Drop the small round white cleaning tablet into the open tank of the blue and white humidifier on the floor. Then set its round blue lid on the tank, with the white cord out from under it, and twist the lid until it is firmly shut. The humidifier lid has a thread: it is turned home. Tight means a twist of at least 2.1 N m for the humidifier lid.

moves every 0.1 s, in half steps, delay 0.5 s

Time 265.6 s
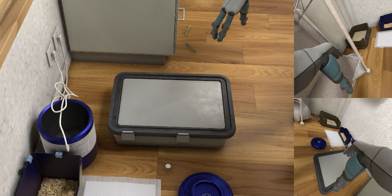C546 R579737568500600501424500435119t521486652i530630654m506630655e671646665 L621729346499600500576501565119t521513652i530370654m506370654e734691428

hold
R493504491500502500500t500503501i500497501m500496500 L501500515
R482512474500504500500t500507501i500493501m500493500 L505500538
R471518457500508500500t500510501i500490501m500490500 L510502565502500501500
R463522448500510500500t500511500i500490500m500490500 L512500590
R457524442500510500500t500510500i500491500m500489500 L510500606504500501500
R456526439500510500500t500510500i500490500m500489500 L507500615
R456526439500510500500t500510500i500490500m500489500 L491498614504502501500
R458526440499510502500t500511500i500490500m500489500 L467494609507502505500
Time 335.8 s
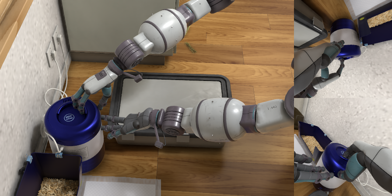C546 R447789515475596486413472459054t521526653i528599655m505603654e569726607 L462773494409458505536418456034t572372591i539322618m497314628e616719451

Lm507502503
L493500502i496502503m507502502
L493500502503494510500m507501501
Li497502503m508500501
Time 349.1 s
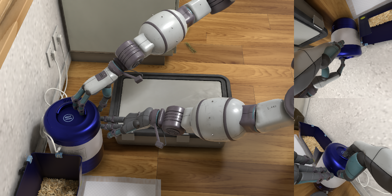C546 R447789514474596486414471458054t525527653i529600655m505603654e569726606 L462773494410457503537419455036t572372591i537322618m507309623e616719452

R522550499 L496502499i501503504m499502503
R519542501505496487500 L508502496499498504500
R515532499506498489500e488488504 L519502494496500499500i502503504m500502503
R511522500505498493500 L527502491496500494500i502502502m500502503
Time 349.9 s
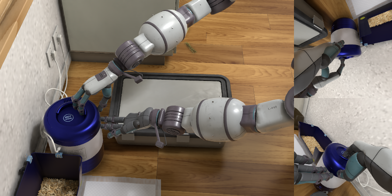C546 R448789514474596486414471459054t525527653i530600655m506602654e569726607 L463773494409458504536418455035t572372591i537324621m506310625e619722448

R499500502500500500500 L511498500500500500500e504498482
R499500502 L504498499e499496491
Rt501542487i499468492m500483496
hold
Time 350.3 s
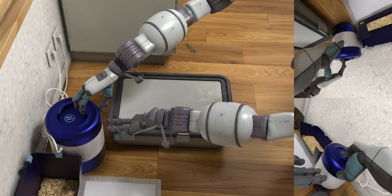C546 R448789514474596487414471458054t525524653i530597655m506599654e569726607 L468773493408462506532415457034t572372591i538324621m506310626e626728444

hold
hold
hold
L499498502
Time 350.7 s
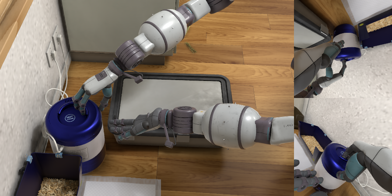C546 R448788514474596487414472459054t525522653i530595655m507598655e569725607 L470773492407463506531415458035t572372591i538323620m506310626e628728441

hold
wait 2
R499500502499498502500 L501496503489506502500e491486484
R501502504499496502500 L505494504475512504500
R502502507502492501500 L508490503461520507500
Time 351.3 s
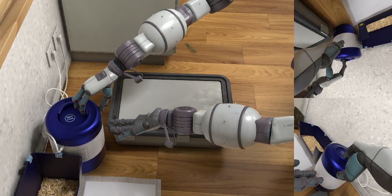C546 R448788514474596487414472458054t525522653i530595655m506598655e569725607 L470773492408462506532415458035t572372591i538323620m506310626e628728441

R502502507502490501500 L508492507450526509500
R503502510499488502500 L505496508439530510500e464436453
R503502510499488502500 L502498511433532510500e449418458
R503502510500488500500 L497506509430534511500e449422475
R503502510500486500500 L493516514430536511500e454436498
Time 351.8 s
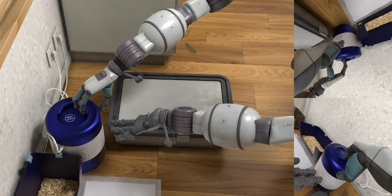C546 R448788514475596487415471457054t525522653i530595655m506598655e567724608 L471772494409462516531411466035t572372591i537323620m506310626e626724436

R503502510499486502500 L488524515431534509500e460454515
R504502512499488502500 L486526514435532508500e469470527
R503502510500488500500 L486528514444528507500e481496534
R501502509500490500500 L485528512452522508500e499524538
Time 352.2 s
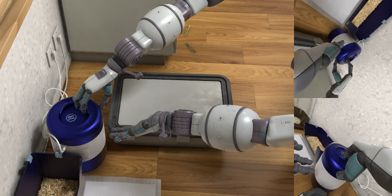C546 R448788516475596486418471451054t526522653i529595655m506598655e566720611 L473771496417468546534406496035t572372591i537323620m506310626e620714429

R502502507499492502500 L488526509466516505500e509536535
L492520504478510503500e507528528
L495510502489504500500e503512516
R502502501500498500500
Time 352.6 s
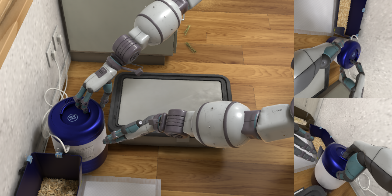C546 R448788517476596483422471445054t526522653i529595655m506597655e562713615 L472777501435492575546416530035t572372591i537323620m506310626e612704432

L500502500500500500500
hold
Rt498543487m500484496
R502504501 L499500502
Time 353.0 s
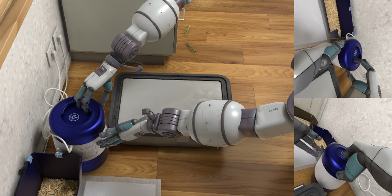C546 R449788518477596483425471441054t526522653i529595655m506597655e559708617 L470783503445511583555430545035t572372591i537323620m506310626e612710438

R502508501501502498500 L494496504
R503514499501506496500 L491494507
R504522499501506496500 L491496507e501508515
R505528498502506494500 L492500505e505514517
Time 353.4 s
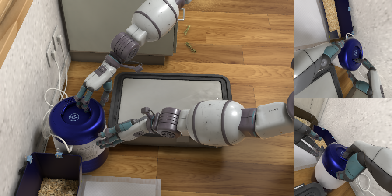C546 R449788518477596483425472441054t526522653i529595655m506597655e559708617 L470783503446511583555430546035t572372591i537323620m506310626e613710439

R505534498503506492500 L494504504e508518518
R508538496503506492500t502542488i500468491m500482496 L496506505502502501500e508520520
R508540496503504492500 L496510505504504501500e507520522
R508542495503504491500 L496508505e506516519
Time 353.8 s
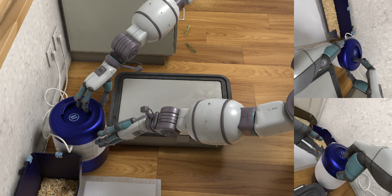C546 R449788518478596483423472442054t524522653i529594655m506597654e560709616 L469782504446511583555430545035t572372591i537323620m506310626e612710440

Lm500499498e505512510
L497506501m500499498
Lm500500499
Lm500501501
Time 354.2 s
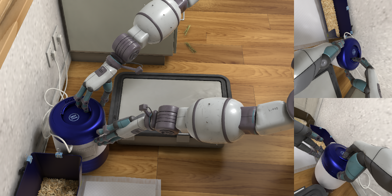C546 R449788518478596483421472446054t522522653i529594655m506598654e562712615 L468781505446511584555430545035t572372591i537323620m506310626e614713443

hold
Lm500501502
L499508502
L499510502m500502502
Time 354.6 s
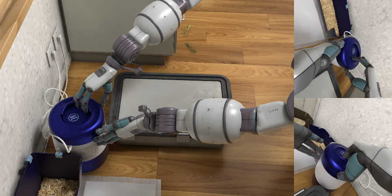C546 R449788517478596483419472448054t521521653i529594655m506598654e562714614 L468781506447510584556430544035t572372591i538323619m506309624e614716446

hold
Lm499502502
L499506502503502499500
hold
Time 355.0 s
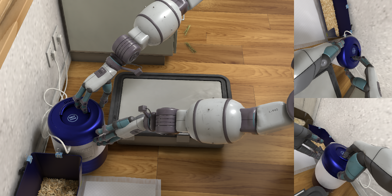C546 R448788517478596483419472448054t521523653i529595655m506599654e562714614 L468781506447510584556430544035t572372591i538323619m506309624e614716446

hold
hold
Lm499502503
hold
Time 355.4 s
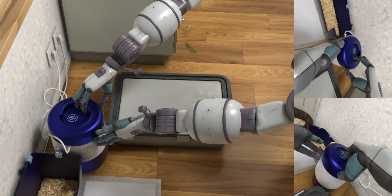C546 R448788517478596483419472448054t522523653i529595655m506599654e562714614 L467782506447510584556430544035t572372591i538323619m507310625e615716447

hold
Lm498502502
L501504503m498501501
hold
Lm499502502
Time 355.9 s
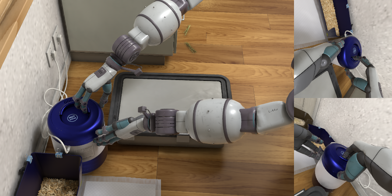C546 R448788517478596483419472448054t522523653i529595655m506599654e562714614 L467782506447510584556430543035t572372591i538323619m507310625e615717448

L502504501
R510532502505498493500 L503502499500500500500
R508522503504498495500 L504498495
R506514502503494497500 L506496496
R508508503503490499500 L510496497
R509506503500488500500 L513496500m501499499
R513504505500490500500 L515498499
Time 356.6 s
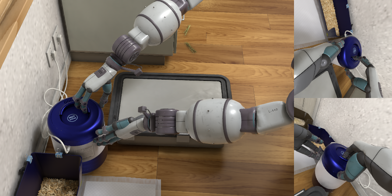C546 R448788517478596483419472448054t522523653i529595655m506599654e562714614 L468782506447510584556430543035t572372591i537323619m506310625e615716447

R516504504501492498500 L515500501e508500479
R512506502 L510500502e510506489
R509508499498500499500 L505500504
R507510498499504497500 L499502502
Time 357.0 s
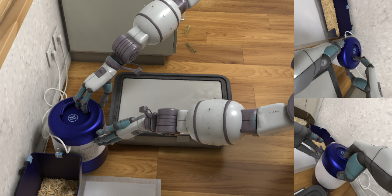C546 R448788517478596483422472445054t523522653i529595655m505598654e561712615 L469781505447510584556430544034t572372591i537323619m505312627e615715443

R505514498499506496500 L497502503
R505518498499506496500 L495500502
R507522498
R507526498502500494500 L497502503
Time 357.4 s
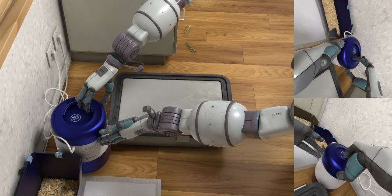C546 R450788518479596483424473441054t524522653i529595655m505598654e560708617 L471781505447510584556430544035t572372591i537323619m506311626e616715439

R507530498 L497504503
R509534499 L497504503502502501500
R511538500503502492500 L499504504
R513542500
